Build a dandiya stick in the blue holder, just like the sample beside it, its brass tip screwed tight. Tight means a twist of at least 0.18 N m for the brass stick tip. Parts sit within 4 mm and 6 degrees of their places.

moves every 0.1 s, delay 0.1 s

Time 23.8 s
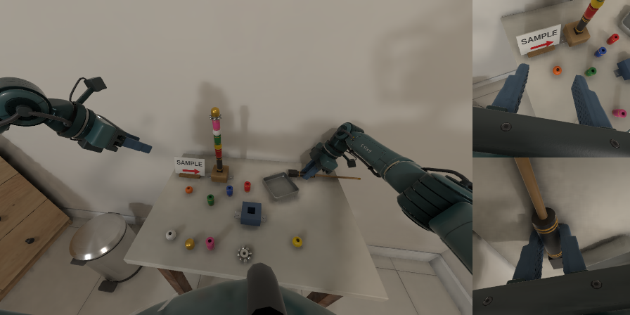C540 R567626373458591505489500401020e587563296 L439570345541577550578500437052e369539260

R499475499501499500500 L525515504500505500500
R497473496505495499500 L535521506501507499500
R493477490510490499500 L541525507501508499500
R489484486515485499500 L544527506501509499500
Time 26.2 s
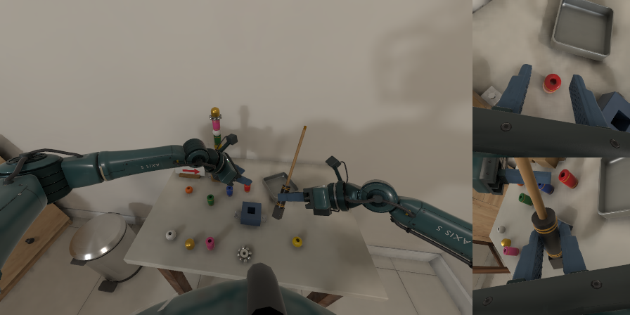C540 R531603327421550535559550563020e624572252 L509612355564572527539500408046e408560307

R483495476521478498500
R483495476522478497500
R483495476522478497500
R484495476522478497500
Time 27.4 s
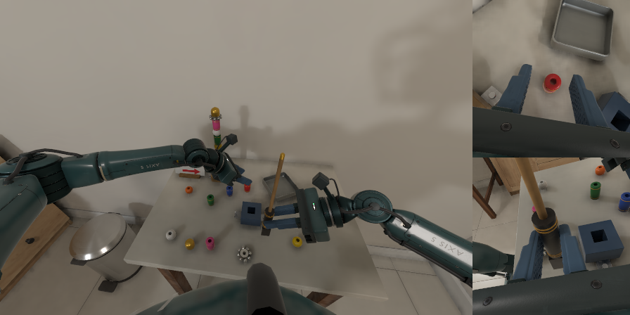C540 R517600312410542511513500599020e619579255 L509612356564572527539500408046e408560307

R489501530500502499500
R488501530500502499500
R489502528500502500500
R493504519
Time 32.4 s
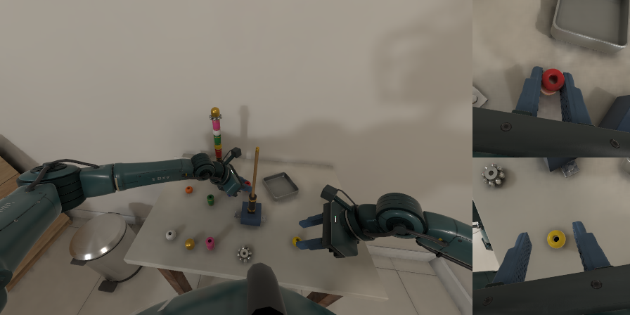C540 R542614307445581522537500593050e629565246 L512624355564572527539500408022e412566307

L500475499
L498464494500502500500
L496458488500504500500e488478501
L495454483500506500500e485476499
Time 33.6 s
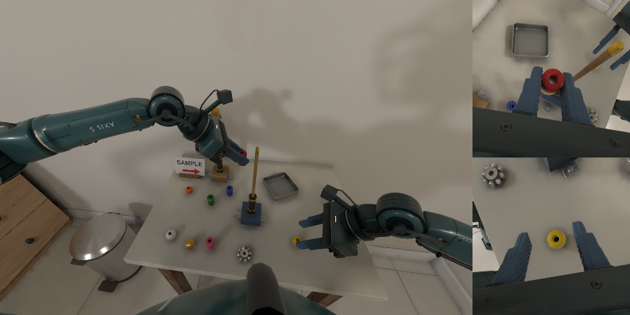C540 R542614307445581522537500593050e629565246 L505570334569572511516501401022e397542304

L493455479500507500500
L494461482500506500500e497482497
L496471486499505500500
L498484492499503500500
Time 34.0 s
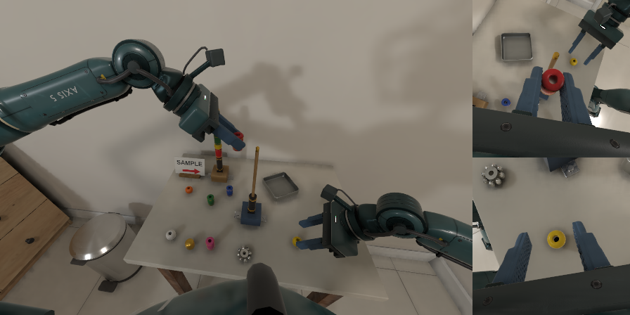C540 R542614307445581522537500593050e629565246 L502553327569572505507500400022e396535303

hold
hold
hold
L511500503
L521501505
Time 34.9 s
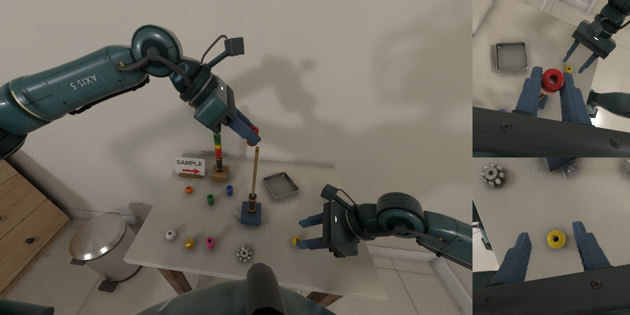C540 R542614307445581522537500593050e629565246 L512552328569572504506500400022e405534308

L503507500
L503507500
L502507500
L501507500
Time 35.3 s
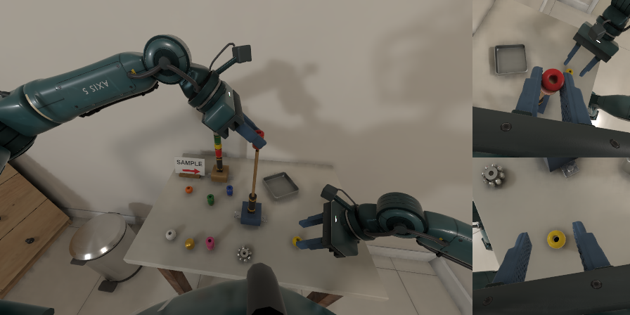C540 R542614307445581522537500593050e629565246 L514555328569572504506500400022e405535309

hold
L500502500
hold
L500500500
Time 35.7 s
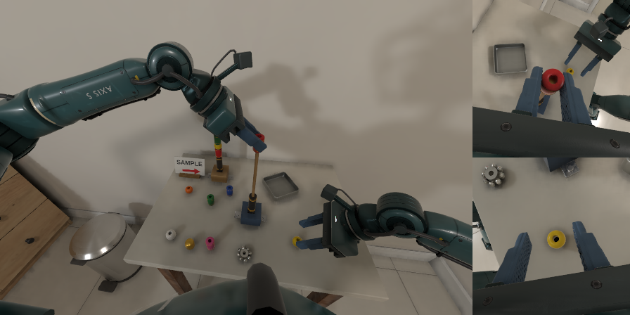C540 R542614307445581522537500593050e629565246 L514557328569572504506500400022e405536309

L500501500
L499510500
L498521501
L498531501
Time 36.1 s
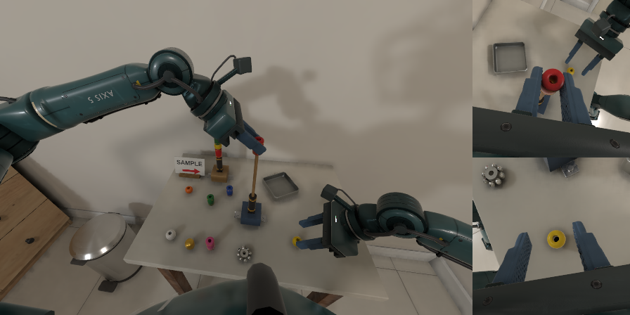C540 R542614307445581522537500593050e629565246 L513561328569572504506500400022e404538309

L500538500
L500541500e496515497
L500542501
R500500500 L500542501
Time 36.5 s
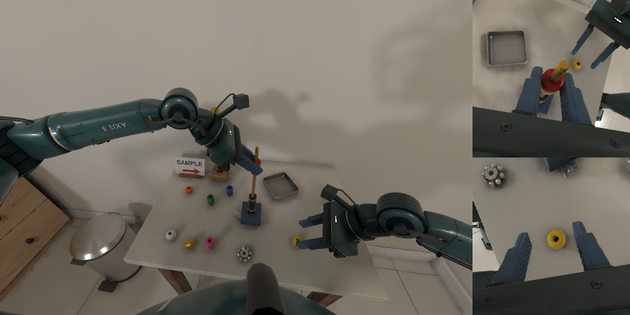C540 R542614307445581522537500593050e629565246 L513579328569572504505500400022e403546307

L500541501
L499536501
L499532501
L500522501
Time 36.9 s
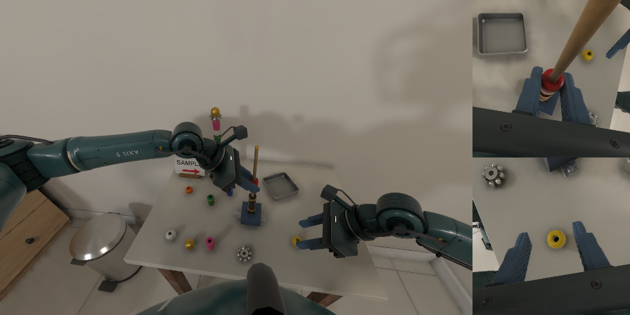C540 R542614307445581522537500593050e629565246 L513595328570572504505500400022e403554306

L500513500501500500516
hold
hold
L500500500
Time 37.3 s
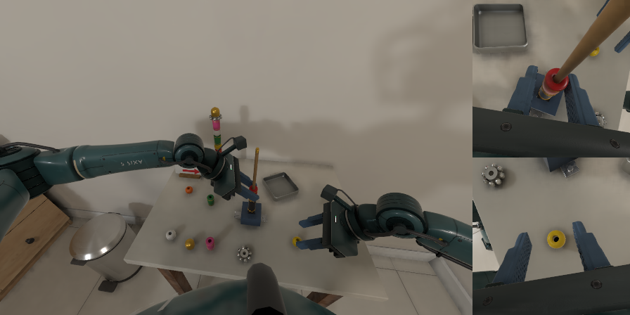C540 R542614307445581522537500593050e629565245 L513598328570572504505500400038e403555306

hold
hold
hold
hold
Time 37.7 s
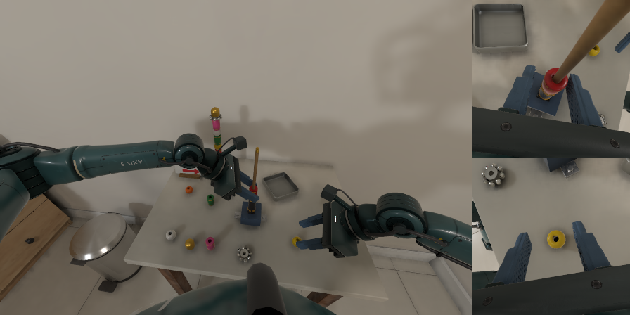C540 R542614307445581522537500593050e629565246 L513598328570572504505501400038e403555306

hold
hold
hold
hold
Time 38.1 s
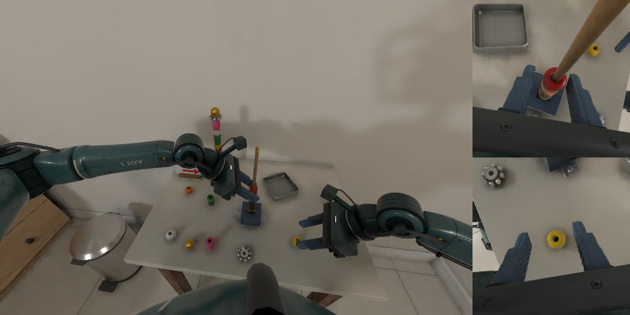C540 R542614307445581522537500593050e629565246 L513598328570572504505501400038e403555306

hold
R499507501 L489497500
R498515501 L477495500
R497519501 L465498501500499500500
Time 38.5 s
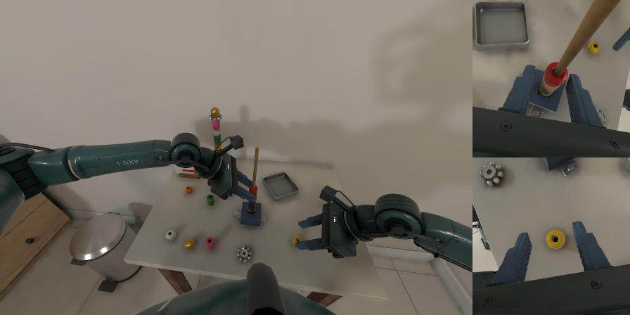C540 R542617307445581522537500593050e628567246 L508597328570572504506501400038e399554303

R497520502 L458503505500498500503
R497520502 L458513511499498500500
R498517502500500500460 L461522516499497500500e479499479
R499510501500500500460 L462527519500496500500e484501482
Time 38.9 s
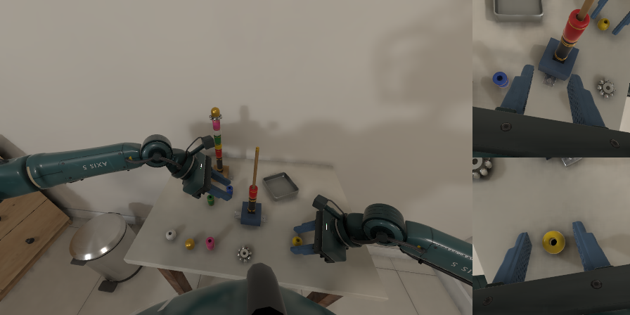C540 R541626308445581522537500593047e627571246 L491602332569572506509500400041e387554293

R500503500500500500460e500498503 L463525519501496501503
R501502502500501499461 L469522516500497501500
L477516512500498500500
L488509506500498500500
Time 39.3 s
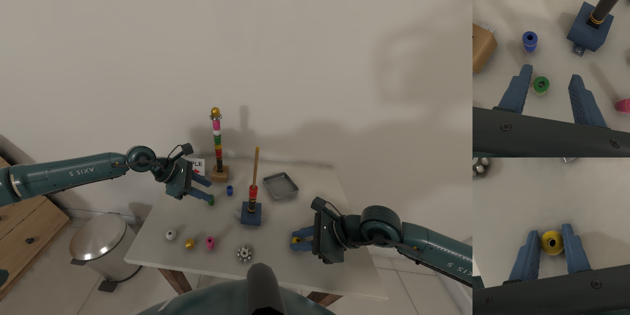C540 R541626308445581522537500593026e627570247 L478611339569572509513500401044e383555287

L496503502
hold
hold
R500490501
R500478501
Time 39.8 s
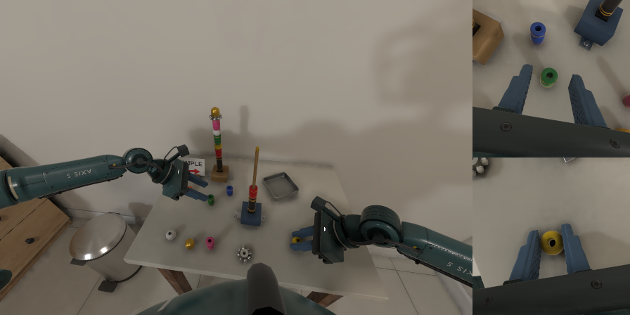C540 R541625308446581522538500593025e627569247 L476612339569572510515500401044e383555287

R496464503500501500500
R491457506500502500500
R486454508500504500500
R484454510500505500500
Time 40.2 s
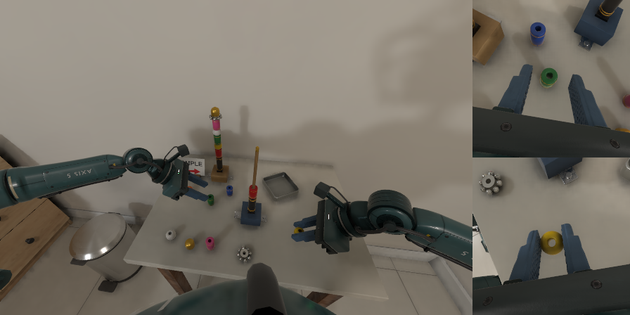C540 R538609310447581524540500592025e627566252 L477612339569572510515500401044e383555287

R483453511500505500500
R483453512500506500500
R483454511500506501500
R484454511500505501500
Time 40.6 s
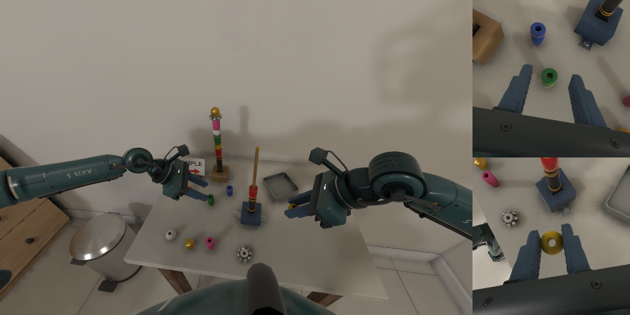C540 R531589315449581528548500588025e621564266 L477612339569572510515500401044e383555287

R484454512500505500500
R483453512500506500500e481478535
R483454511500506500500
R484456511500505500500
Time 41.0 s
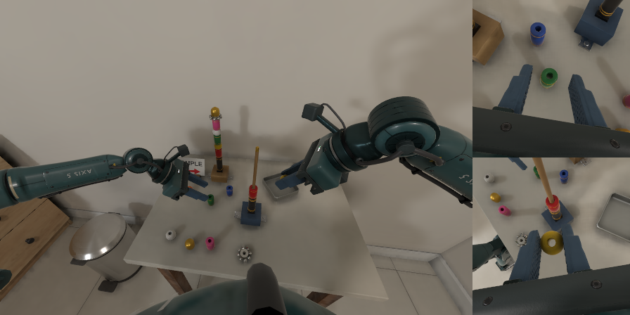C540 R524569320451581532555500583025e613555280 L477612339569572510515500401044e383555287

R486462510500504500500
R489470507500503500500
R494483504
R498494501500501501500
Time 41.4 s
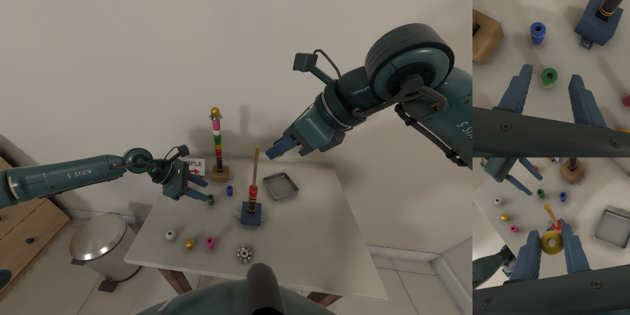C540 R518554323453581535560500580025e606547288 L477612339569572510515500401044e383555287

hold
hold
R492501507
R484501513
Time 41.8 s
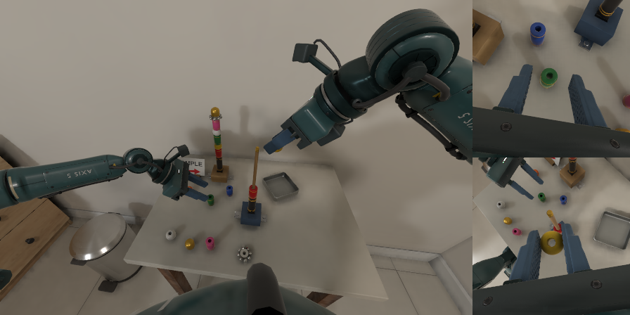C540 R518553324453581535560500580025e605547289 L477612339569572510515500401044e383555287

R481502515
R484502513
R490504507501500500500
R496506503
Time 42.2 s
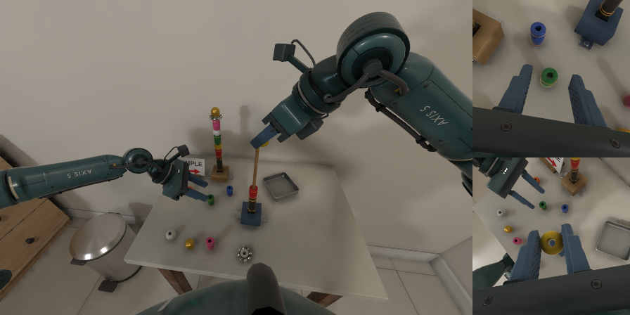C540 R511554330453581535560500580025e599547294 L477612339569572510515500401044e383555287

R498507501
R498507500
R498507500
R499507500
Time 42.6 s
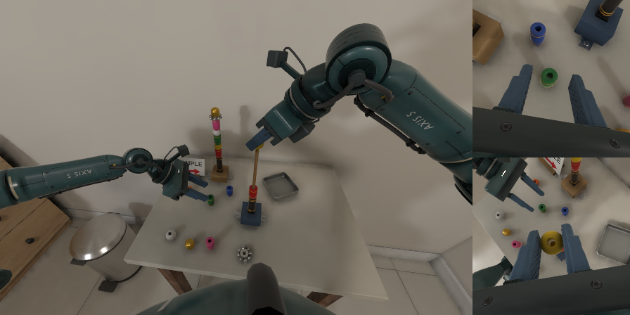C540 R510557330453581536560500580025e599549293 L477612339569572510515500401044e383555287

hold
hold
R500500500
hold
R500502500
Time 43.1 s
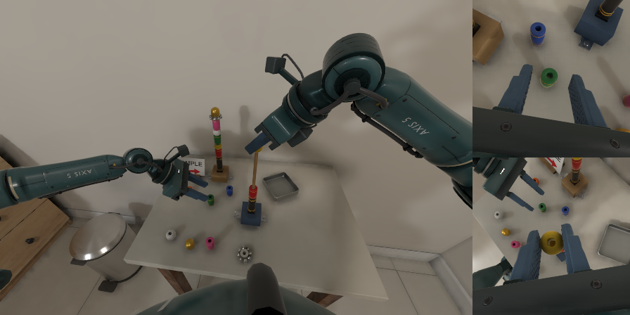C540 R509558330453581536560500580025e599549293 L477612339569572510515500401044e383555287

R501508500
R501516500
R501525500
R501530500
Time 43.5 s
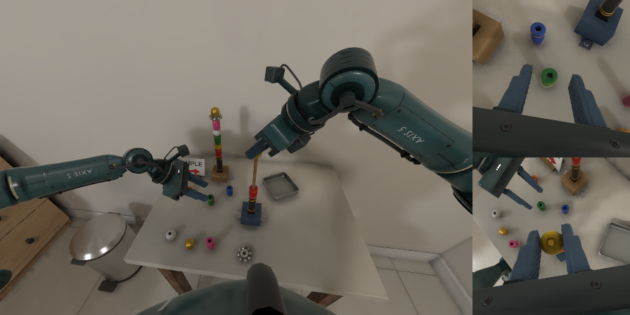C540 R510565330453581536560500580025e601553292 L477612339569572510515500401044e383555287

R500533500
R500534500
R500535500
R501533500
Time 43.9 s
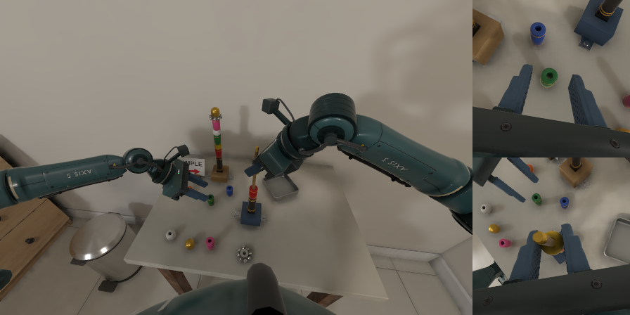C540 R510580330453581536560500580025e602561288 L477612339569572510515500401044e383555287

R500527500
R500520500
R500514500
R500509501500500500518
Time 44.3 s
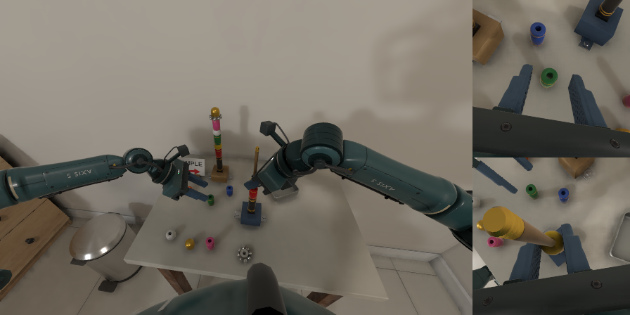C540 R510589330453581536560500580025e603566285 L477612339569572510515500401044e383555287

R500505500
hold
hold
hold
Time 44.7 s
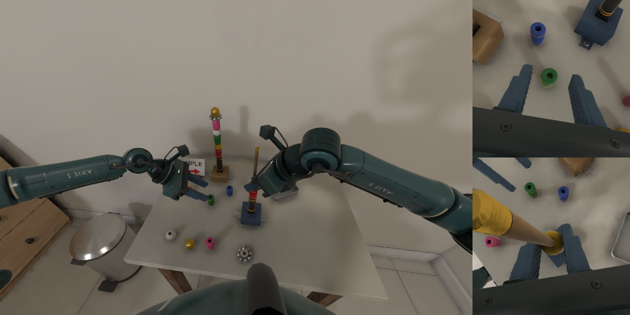C540 R510590330453581536560500580025e603567285 L477612339569572510515500401044e383555287

hold
hold
hold
hold
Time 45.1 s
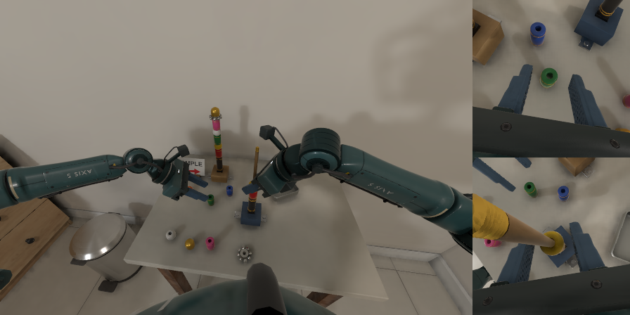C540 R510591330453581535560500580043e603567285 L477612339569572510515500401044e383555287

hold
R506490496 L503508500
R514480491 L506516501
R526476489500501500500 L508519501
R536478489500502500500 L508520501
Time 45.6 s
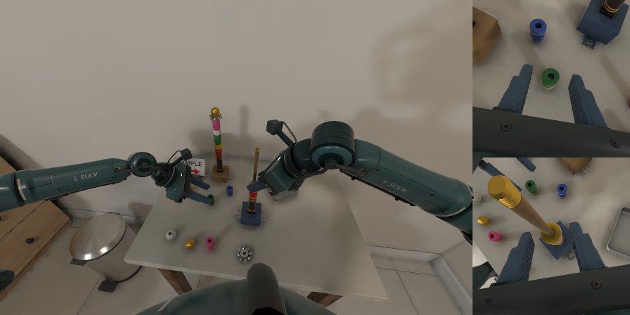C540 R516584327453581536561500580043e608563282 L479618339569572510514500401044e385558288

R545487491500502500500 L507520501
R550496493500502500500 L506517501500500500460
R552500494500502500500 L503510501500500500460
R552500495500503500500 L501504500500500500460
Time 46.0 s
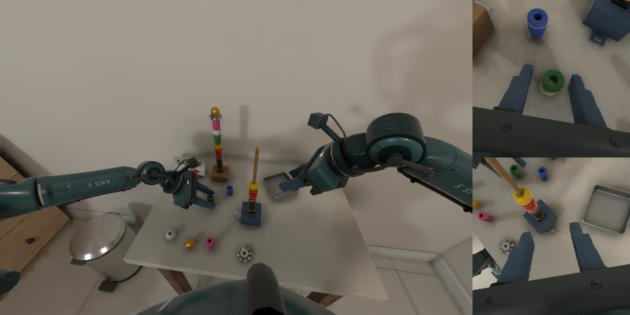C540 R537580323454581538563500578043e623559266 L481624340569572510514500401035e387561290

R553500495499503500500e526482452 L500501500500500500466
R551500495499502499500
R543500496500502499500
R533501497500502500500
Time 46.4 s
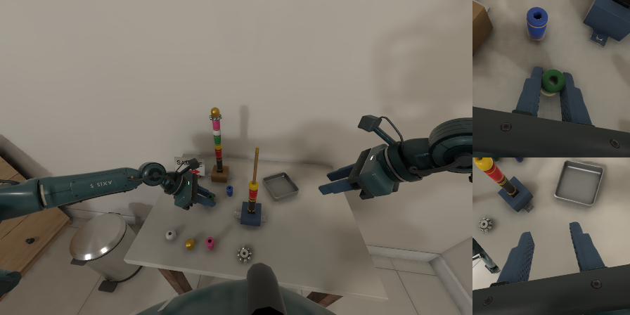C540 R558580321456581539566500575043e632552246 L481625340569572510514500401022e387562290

R518501499
R506500500
hold
hold
L500488500
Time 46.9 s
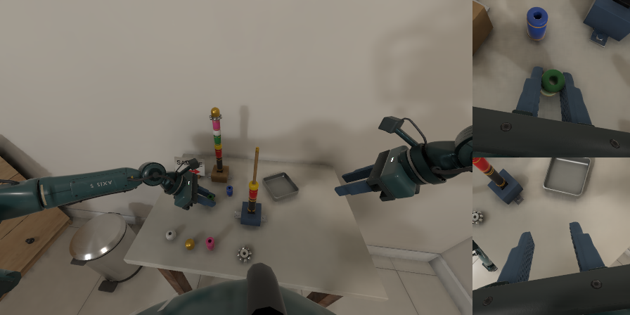C540 R563580321456581539567500574043e634550242 L481625340569572510514500401022e388562290

L501475499
L504464497500499500500
L508457494500498500500
L512454491500496500500
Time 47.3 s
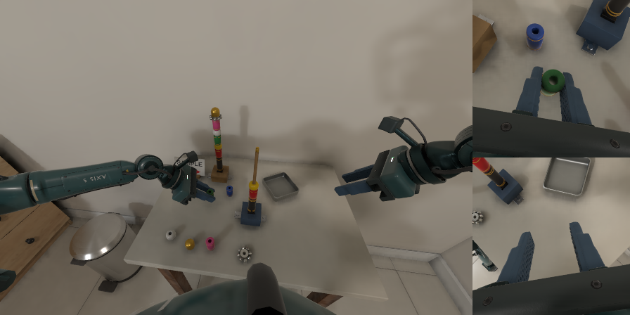C540 R563580321456581539567500574043e634550242 L482613339569572511516500401022e385556290

L516454488499495500500
L517454488499495500500
L517453488500495499500
L516453488500495499500e505482508
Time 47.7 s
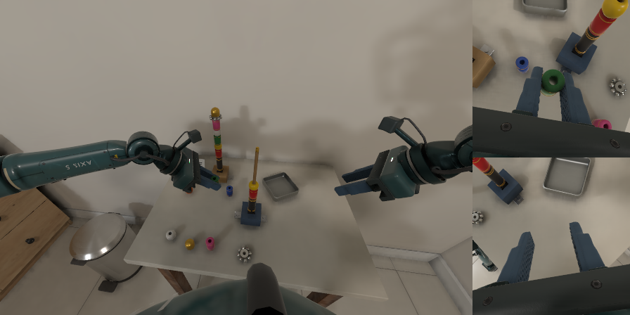C540 R563580321456581539567500574043e633550242 L489593334567572516523500403022e385549292

L516453488500495500500e506479510
L517454488500494500500
L517454487499494500500
L516454487499495499500
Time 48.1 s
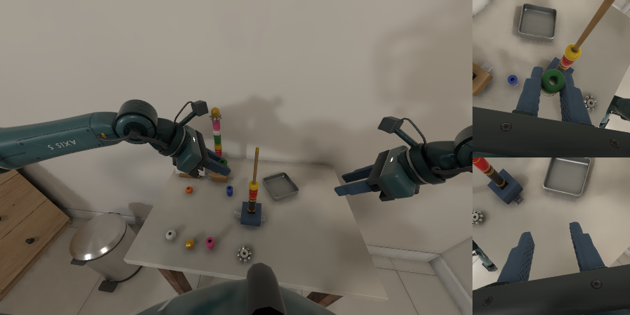C540 R563581321456581539567500574043e633550242 L496573329566572522532500405022e389541297

L515456488500495499500
L513462490500496500500
L511470492500497500500
L506483496e508487504
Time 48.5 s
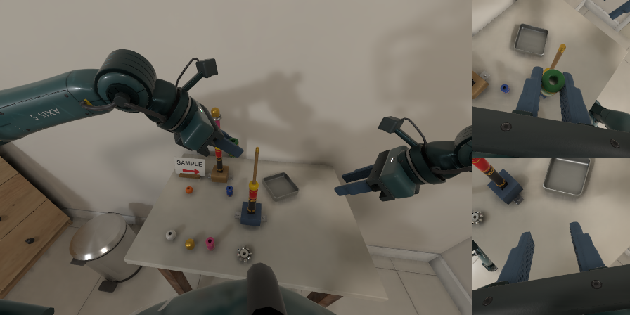C540 R563581321456581539567500574043e633550242 L502555325564572527538500408022e395532301

hold
hold
hold
L510501505
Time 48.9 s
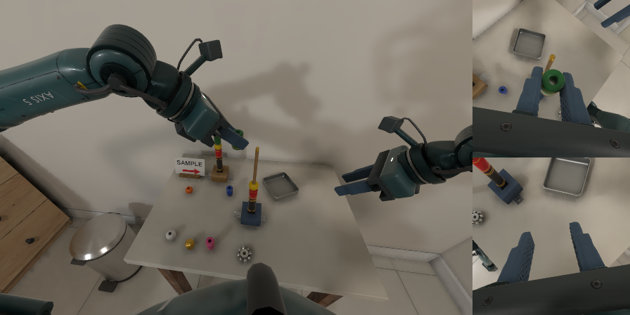C540 R563580321456581539567500574043e634550242 L503552324564572527539500408022e395531301

L520501509
L523502510
L520502509
L512504505
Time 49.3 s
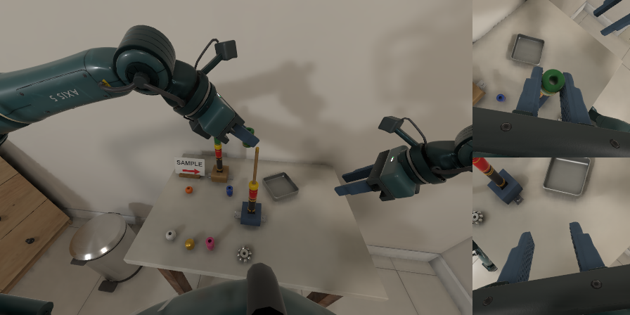C540 R563580321456581539567500574043e633550242 L510553328564572527539500408022e403530307

L506506502
L503507501
L503507501
L502507501
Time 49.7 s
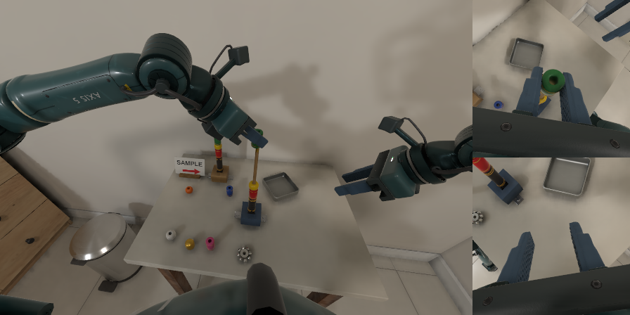C540 R563580321456581539567500574043e634550242 L513555329564572527539500408022e405532308

L502507500
hold
hold
hold
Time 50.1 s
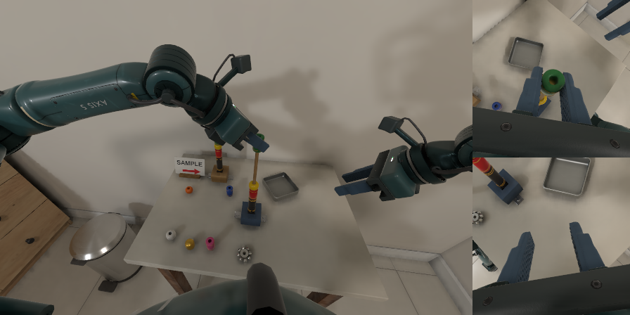C540 R563580321456581539567500574043e633550242 L514557329564572527539500408022e405533309

L498509500
L498519500
L498528500
L499533501e498514499
